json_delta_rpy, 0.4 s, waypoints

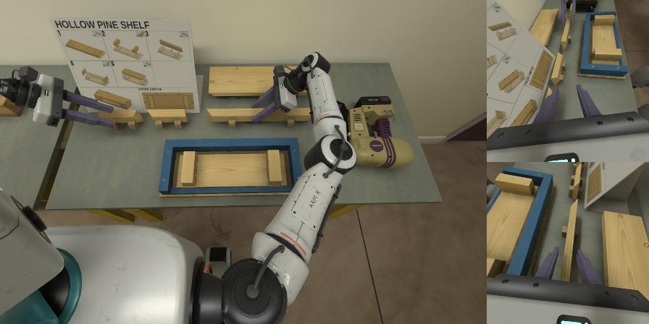R 594 -292 67, 0 60 -80, 100 0 0, 45. L 521 171 158, 17 -65 -74, -97 -25 0, 45. Base. Camera 99 -227 738, 41 -2 -91, -3 -100 1

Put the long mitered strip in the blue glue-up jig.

{"right": {"position": {"x": 0.3, "y": -0.8, "z": 0.1}, "rotation": {"roll": 0.0, "pitch": 0.0, "yaw": -0.1}, "grip": 0.06}, "left": {"position": {"x": 0.0, "y": 0.0, "z": -0.1}}, "base": {"forward": -0.1, "left": 0.0, "turn_left": 0.0}}
